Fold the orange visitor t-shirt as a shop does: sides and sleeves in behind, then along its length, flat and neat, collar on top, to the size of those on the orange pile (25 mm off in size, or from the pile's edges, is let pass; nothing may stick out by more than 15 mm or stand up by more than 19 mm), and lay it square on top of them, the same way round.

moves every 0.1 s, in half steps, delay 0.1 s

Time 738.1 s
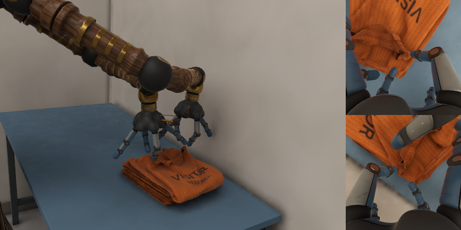C517 R522635597491599493442500581052t500465679i646500658m500536679r354500657e487546506 L488637561510599504538500407059t500539678i645500657m500460679r357500661e412554636

R498516499499498502500 L503516503501498496500
R496518499499498502500 L503518503
R496518499 L501518503501500498500
R496516499 L499516502
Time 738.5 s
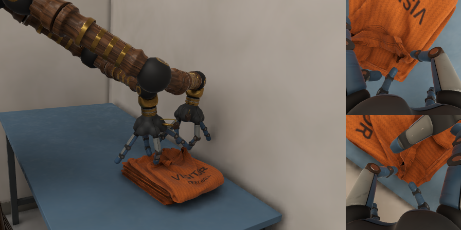C517 R522640596489599492440500580052t500465679i646500658m500536679r354500657e486548509 L490641561512599505539500408060t500539678i645500657m500460679r357500661e411556634

R496514499500500500500 L497516501
R496514500 L497516501
R496514500 L497516501
R496514500 L497514501
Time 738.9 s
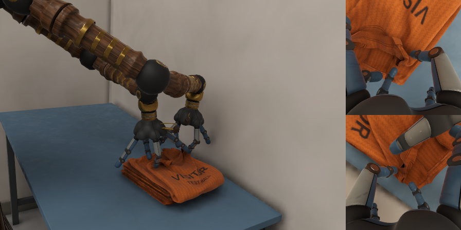C517 R522643596489599492440500580052t500465679i646500658m500536679r354500657e486550509 L490645562513599505539500408060t500539678i645500657m500460679r357500661e410557633

R497508501 L497508501
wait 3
R496498499
hold
hold
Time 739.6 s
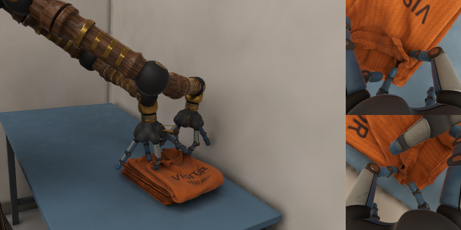C517 R522645596489599492440500580052t500465679i646500658m500536679r354500657e485551510 L490647562513599505539500408060t500539678i645500657m500460679r357500661e410558632

R496498499
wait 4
Rt500502500m500498500 Lt500499501i501500500m500503500r497500497
Rt500505500m500495500 Lt500496501m500505500
Lt500495500m500505500
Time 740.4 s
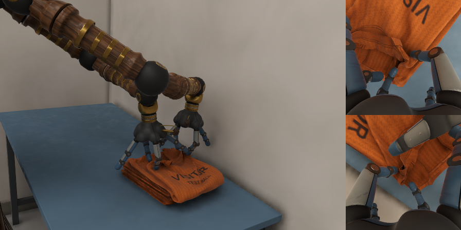C517 R521645596489599492440500580049t500466679i646500658m500535679r354500657e485551509 L490647562513599505539500408058t500539679i647500656m500462679r358500661e410558632

Rt500505500m500495500 Lt500494500m500505500r496500496
Rt500504500m500495500 Lt500494500m500505500
Rt500504500m500495500 Lt500495500m500506500
Rt500504500m500495500 Lt500494500m500506500
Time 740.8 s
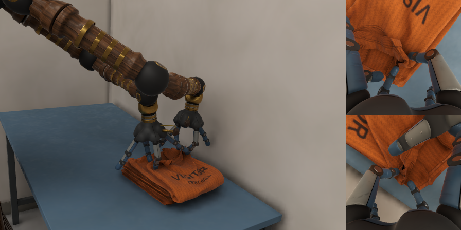C517 R521645596489599492440500580036t500473679i646500658m500528679r354500657e485551509 L490647562513599505539500408042t500530679i647500657m500469679r359500662e410558632

Rt500504500m500495500 Lt500494500m500506500
Rt500505500m500495500 Lt500494500m500506500
Rt500505500m500495500 Lt500494500m500506500
Rt500505500m500495500 Lt500494499m500506499
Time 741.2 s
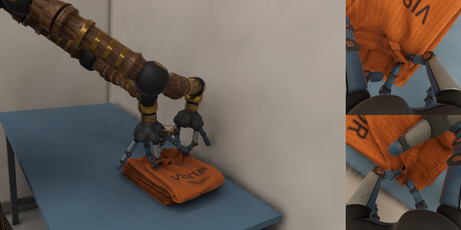C517 R521645596489599492440500580026t500478679i646500658m500523679r354500657e485551509 L490647562513599505539500408030t500524679i647500657m500475679r359500662e410558632

Rt500505500m500495500 Lt500494499m500506499
Rt500505500m500494500 Lt500494500m500506500
Rt500505500m500494500 Lm500505500
Rt500505500m500494499 Lt500495500m500505500
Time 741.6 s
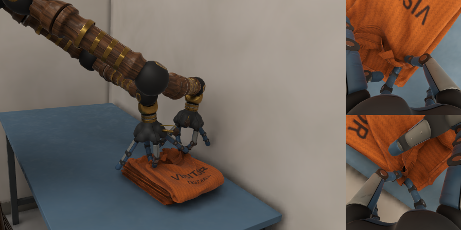C517 R521645596489599492440500580011t500485679i646500658m500516680r354500657e485551509 L490647562513599505539500408014t500516679i647500657m500482679r359500662e410558632

Rt500505500m500494499 Lt500494500m500506500
Rt500505500m500494500 Lt500494500m500506500
Rt500505500m500495500 Lt500494499m500507499
Rt500506500m500493501 Lt500493499m500507499
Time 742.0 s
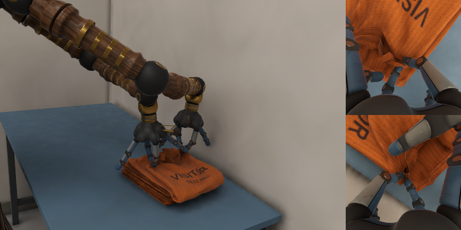C517 R521645596489599492440500580002t500489680i646500658m500511680r354500657e485551509 L490647562513599505539500408005t500511680i647500657m500487680r359500662e410558632

Rt500507499m500492500 Lt500493499m500509500
Rt500508499m500491498 Lt500496499
Rt500515491i499500501m500477488r502500503 Lt500484491i498500502m500522487r497500497
Rt500527482i495500504m500459475r505500504 Lt500472482i494500505m500539472r501500500
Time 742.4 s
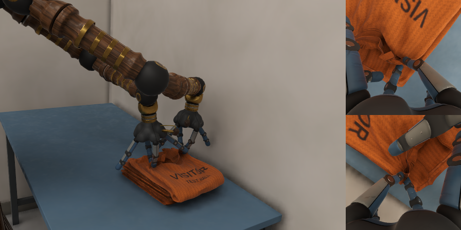C517 R521645596489599492440500580000t500491682i646500658m500511684r354500657e485551509 L490647562513599505539500408002t500510682i646500657m500489683r359500662e410558632

Rt500535473i491500507m500446460r508500506 Lt500463474i491500508m500549459r504500503
Ri492500506m500447460r508500506 Li492500506r505500504
Ri492500506m500449460r508500506 Lt500465474i492500506r504500503
Ri492500506r508500505 Li492500506r503500502
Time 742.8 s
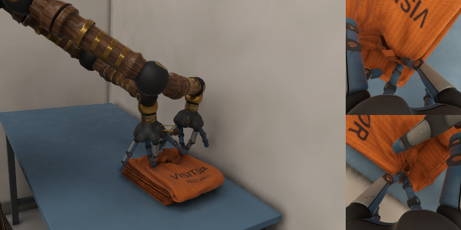C517 R521645596489599492440500580000t500488683i636500666m500507682r364500665e485551509 L490647562513599505539500408000t500509681i636500666m499489682r368500669e410558632

Ri492500505r508500505 Li492500505
Ri492500505r508500505 Li492500505r501500500
Ri492500505r507500504 Li494500504r499500499
Ri491500505r507500504 Li493500504
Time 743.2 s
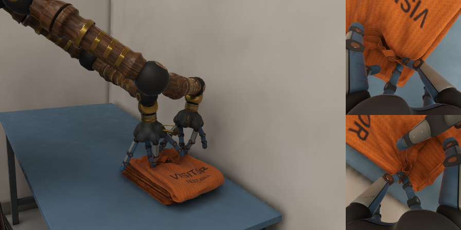C517 R521645596489599492440500580000t500488683i627500671m500507682r373500671e485551509 L490647562513599505539500408000t500509681i627500672m499489682r374500673e410558632

Rr507500504 Li495500503
Li498500501r496500497
Ri496500501r506500503 Li498500501
hold
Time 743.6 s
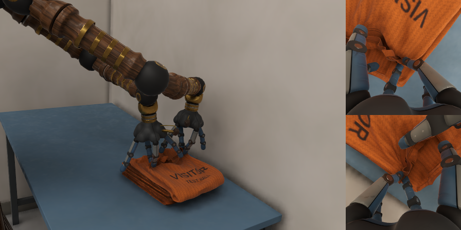C517 R521645596489599492440500580000t500488683i618500676m500507682r381500675e485551509 L490647562513599505539500408000t500509681i622500675m499489682r377500675e410558632

Ri497500501
Rr502500501 Li498500500
hold
Li498500501
Li496500502
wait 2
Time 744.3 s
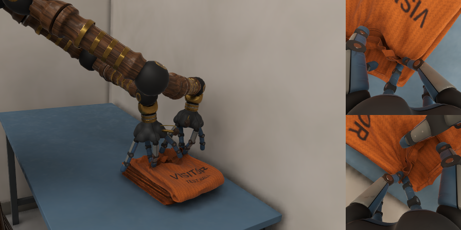C517 R521645596489599492440500580000t500488683i616500677m500507682r385500677e485551509 L490647562513599505539500408000t500509681i618500676m499489682r377500675e410558632

Li499500500
R497498501
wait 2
R497498501
Re507492511
hold
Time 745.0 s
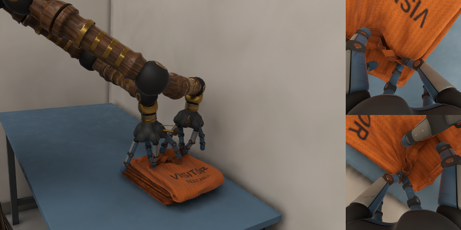C517 R522645596489599492440500580000t500488683i616500677m500506682r385500677e486550510 L490647562513599505539500408000t500509681i615500677m499489682r377500675e410558632

hold
hold
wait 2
R497492501498500499500 L491492501498498499500e502494507
R495486502497502497500 L487484501496498499500
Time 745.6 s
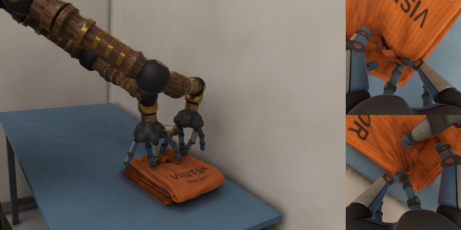C517 R522645596489599492440500580000t500488683i616500677m500506682r385500677e486550510 L490647562513599505539500408000t500509681i615500677m499489682r377500675e410558633

R494484504497502497500 L486482503496500499500
R494486504497500497500 L485484505496500500500e487516512
R493486506497500497500 L485486505494498500500e481524510
R493488506495502496500 L485488507e481522510
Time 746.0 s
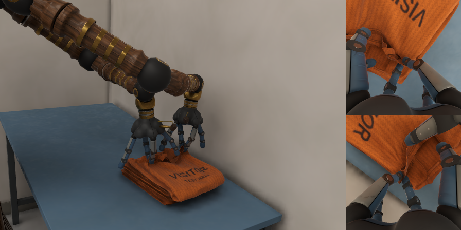C517 R521642597492599489441504581000t500488683i616500677m500506682r385500677e487548511 L487643562514599501540495408000t500509681i615500677m499489682r377500675e406561638

R495490507495502496500 L485488507496500499500e482520508
R493494506497500497500 L486492508496500499500e480520507
R491494507497500497500 L486494508496498499500e478522507
R490496509495502496500 L485494507494498498500e478524507
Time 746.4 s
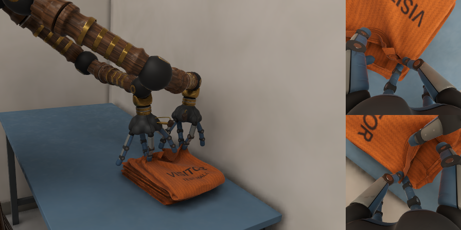C517 R520640598495599487442508581000t500488683i616500677m500506682r385500677e487547513 L484641564515599498540492409000t500509681i615500677m499489682r377500675e401566640

R490496509495502496500 L482496508e476524506
R490496509497502497500 L483496511496498499500e476522506
R489496511497500497500 L483496511494498500500e476524506
R489496513495500496500 L483494511e474524505
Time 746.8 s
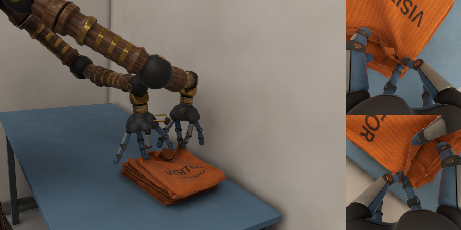C517 R519640600497599484443511582000t500488683i616500677m500506682r385500677e487547515 L482641566516599495542489410000t500509681i615500677m499489682r377500675e397571642

R486496514495502496500 L483498511496500499500e473526505
R487496512495502496500 L482498513494498498500e471526504
R486496514495502496500 L482496513494498498500e469524503
R485496516497502497500 L481496512494498498500e469524503
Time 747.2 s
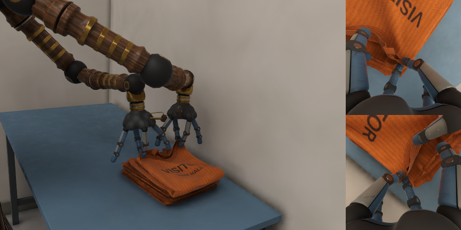C517 R517640603499598480445516582000t500488683i616500677m500506682r385500677e488546519 L478640568517598491542484411000t500509681i615500677m499489682r377500675e390577644

R483496517497502497500 L480498514494498498500
R483496517495500496500 L481498516496498499500
R484496520495500496500 L481498516496498499500
R484498520495502496500 L481498516494498498500
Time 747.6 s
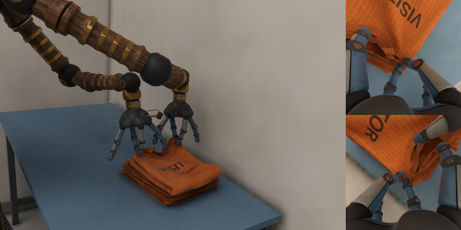C517 R514639607502597477446521582000t500488683i616500677m500506682r385500677e487546525 L474640571519597487543480412000t500509681i615500677m500489682r377500675e381583646

R481498521495502496500 L481498516494498498500
R480498518495502496500 L481498516496500499500
R488498510 L486500510498500499500
R495498502
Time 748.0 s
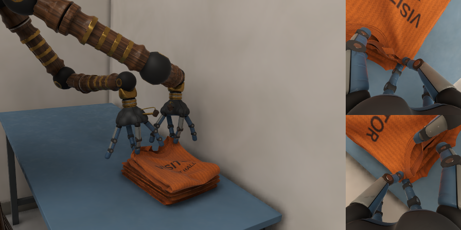C517 R511639611504596474448524582000t500488683i616500677m500506682r385500677e487546529 L471640574520597484544476413000t500509681i615500677m500489682r377500675e375586648

hold
hold
hold
hold
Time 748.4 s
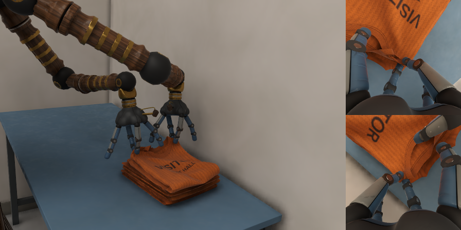C517 R511639610504596474448524582000t500488683i616500677m500506682r385500677e486546530 L471640574520597484544476413000t500509681i615500677m500489682r377500675e375586648

hold
hold
hold
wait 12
R493500506495502496500 L494500504494500498500
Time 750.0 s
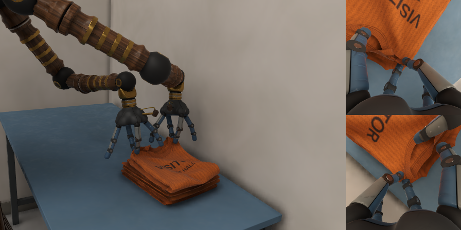C517 R511639610504596474448524582000t500488683i616500677m500506682r385500677e486546530 L471640574520597484544476413000t500509681i615500677m500489682r377500675e375586648

R489502513492502493500 L491502507491500496500
R485502516492500493500 L488502510489500496500
R486502514492500493500 L489502511489500494500
R487502512492502493500 L491504507489500494500e473510509
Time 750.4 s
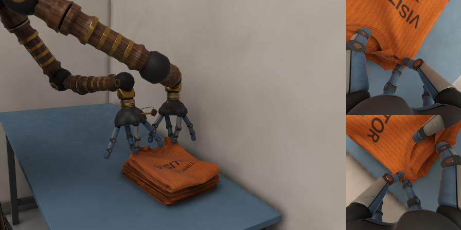C517 R509640612507595469449530581000t500488683i616500677m500506682r385500677e486546535 L470640575522595478543470415000t500509681i615500677m500489682r377500675e369589649

R489504511492502493500 L491504507491502496500e476508508
R489504513491500495500 L489504507491502496500e473512503
R489504511489502494500 L491504507489500496500
R488504510490502492500 L490504509489500496500
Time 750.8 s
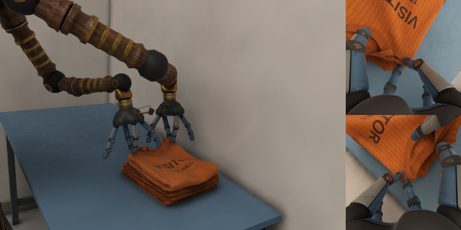C517 R507641615511592463452537579000t500488683i616500677m500506682r385500677e484546542 L469641577525592471541462417000t500509681i615500677m500489682r377500675e362592650

R487506512492500493500 L491506507491500496500
R489506511492500493500 L491506507491500496500
R490506509492502493500 L492506505489502496500
R489506511491502495500 L493506508491502496500
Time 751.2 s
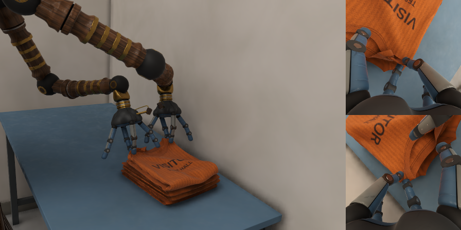C517 R506643617516589457455545577000t500488683i616500677m500506682r385500677e481546549 L467643578528589464540455420000t500509681i615500677m500489682r377500675e355596649

R490506509491502495500 L493508508491500496500
R490508509490500492500 L492508505489500496500
R490508509490500492500 L492508505489500496500
R490508509492502493500 L493508506491500495500e479506498
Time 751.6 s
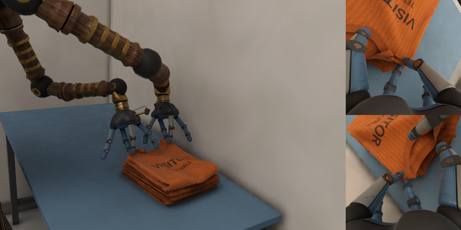C517 R504645619520584450458554573000t500488683i615500677m500506682r385500677e476547559 L466645579531584455538446425000t500509681i615500677m500489682r377500675e346599646

R490510509491502495500 L492510505491500496500
R491512507491500495500 L493510506491500496500
R491510507491500495500 L494510504491502496500
R494504504495500496500
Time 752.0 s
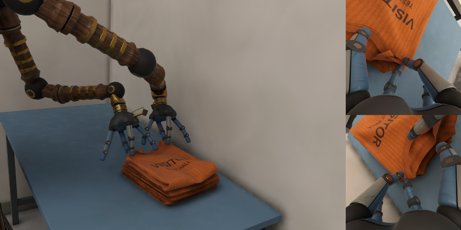C517 R503647621522580444461560570000t500488683i616500677m500506682r385500677e472548565 L465647580533580450536440428000t500509681i615500677m500490682r377500675e342601645

L496500500498500499500
hold
hold
hold
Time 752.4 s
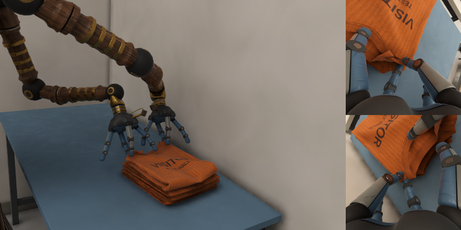C517 R502648622523578443462562569000t500488683i615500677m500506682r385500677e470549568 L465647581534578448535438430000t500509681i615500677m500490682r377500675e341601643

hold
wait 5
Rm500451462 Lt500465475i501500500m500548461r491500494
Rt500527480i508500496m500464474r492500496 Lt500476483i508500496m500535473
Rt500504493i517500491m500492490r479500489 Lt500498493i520500489m500507491r484500489
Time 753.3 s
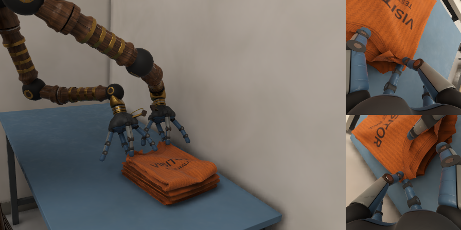C517 R502648622523578443462562569000t500488683i615500677m500506682r385500677e470549568 L465647581534578448535438430000t500509681i616500677m500489682r377500675e341601644

Rt500487498i523500486m500516497r476500486 Lt500511497i520500488m500485499r479500484
Rt500485499i517500489m500524499r482500487 Lt500517499i516500489m500485497r483500486
Rt500486500i513500490m499523499r490500492 Lt500517501i514500489m501483499r492500493
Rt500496499i509500493m500509500r493500494 Lt500507501m500493500r496500497
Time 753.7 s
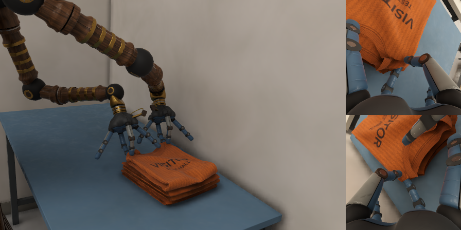C517 R502648622523578443462562569019t500478680i637500664m500517679r361500664e470549568 L465647581534578448535438430019t500519678i636500665m500481679r358500661e341601644

Rt500501500 Lt500500501m500498501
Rt500502500m500497501 Lt500498500m500501501
Lt500498500
Lm500501500
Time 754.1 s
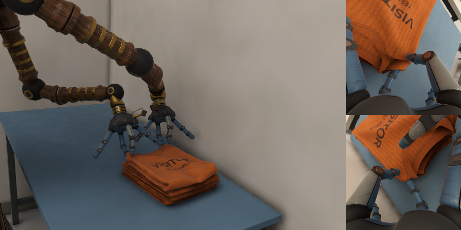C517 R502648622523579443462562569032t500475679i646500657m500526679r355500658e470549568 L465647581534578448535438430032t500525679i646500658m500474679r355500658e341601644

hold
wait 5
R496498499506500502500 L497500501506500502500
R496500500511500506500 L495500502511500504500
R495500502512500507500e513496482 L495500502513500505500
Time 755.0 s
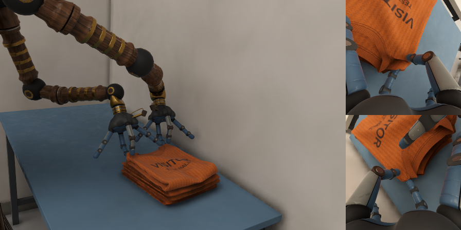C517 R502648622523580444462560570030t500475679i646500657m500525679r355500658e471549567 L465648581533580449536440429030t500525679i646500657m500475679r355500659e341601644

R494500504512500507500 L495500502513500505500
R494498504512500507500 L493500506512500507500
R490500503512500507500 L493500508512500507500
R492500505511500506500 L495500509511500504500
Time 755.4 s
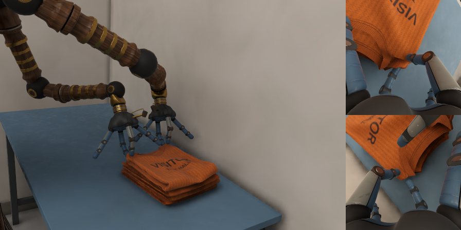C517 R501649623519586452459551575030t500475679i646500657m500525679r355500658e474548561 L464648582529585457538448423030t500525679i646500657m500475679r355500659e345599646

R491500507511500506500 L492500505511500506500
R491500507511500506500 L491500507512500507500
R492500505511502506500 L492502510513500505500e523486517
R490500509512502507500 L493502512511500504500
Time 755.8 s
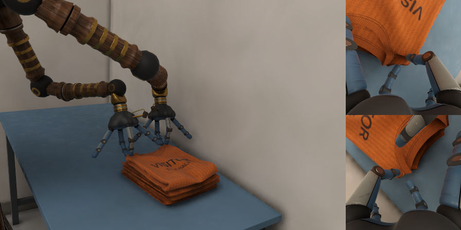C517 R499649625515590459456543579030t500475679i646500657m500525679r355500658e476549557 L463648584525590465541457419030t500525679i646500657m500475679r355500659e349598648

R489500511513500505500 L492502514511500506500
R488500510511500504500 L492500516511502506500
R487500512511500506500 L490500515513502505500
R488500515511500506500 L490502515511502504500
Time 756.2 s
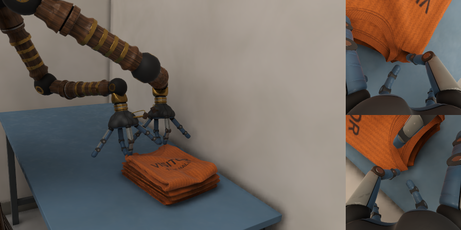C517 R497650628510594467455534583030t500475679i646500657m500525679r355500658e477551552 L461649588522594473542466416030t500525679i646500657m500475679r355500659e352596651

R486500514509500505500 L491502518509502505500
R486500514507500503500 L490500520507500505500
R487498517506500502500 L488498519506500502500
R485498518504500501500e496496516 L486498520504502501500e499496515
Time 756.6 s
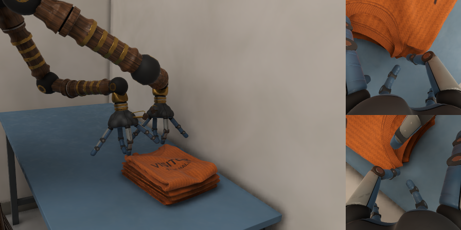C517 R494650632507596474454526585030t500475679i646500657m500525679r355500658e477552551 L459650593518596480542474413030t500525679i646500657m500475679r355500659e353595653

R484496520504500501500 L486498520504502501500e498494516
R486496520 L485498522
R486496520504500501500 L488498521502500501500
R484496520 L486500520504502501500
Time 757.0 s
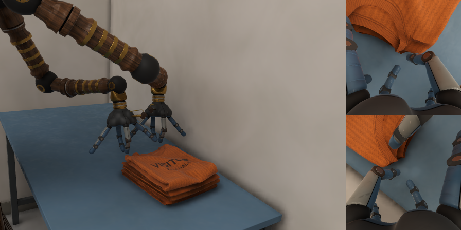C517 R492650636506597476454524585030t500475679i646500657m500525679r355500658e476551553 L457650597517597482541476412030t500525679i646500657m500475679r355500659e351594655

R487494518 L485498518
R490492515 L487496517
R493490512 L487494512
R493486512 L486490510499502502500
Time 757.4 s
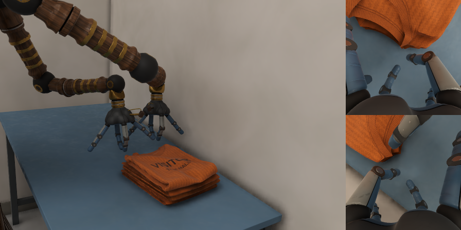C517 R489649640505597477454523586030t500475679i646500657m500525679r355500658e475551556 L454649601517597483541477411030t500525679i646500657m500475679r355500659e348595656

R494478511498500499500 L486482508497502501500e495496513
R496470511496500499500 L486474508496502499500e492496514
R498466512496500499500 L485470507496502499500e489498511
R496462509496500499500 L485466505496500499500e491498507
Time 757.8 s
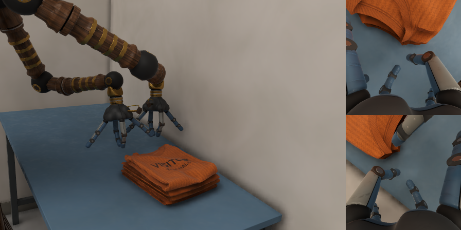C517 R489644643506597475454525585030t500475679i646500657m500525679r355500658e475548561 L451645604517597481539475411030t500525679i646500657m500475679r355500659e344595658

R497462507495500496500 L487466501496500499500e493498506
R499476504 L492478499e498498506
Le503498503
hold
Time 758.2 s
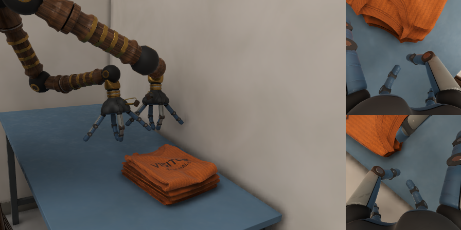C517 R488638645507596473454528585030t500475679i646500657m500525679r355500658e475545563 L449639604518596479539473412030t500525679i646500657m500475679r355500659e343595658

hold
hold
L496498499498500499500
R499498497
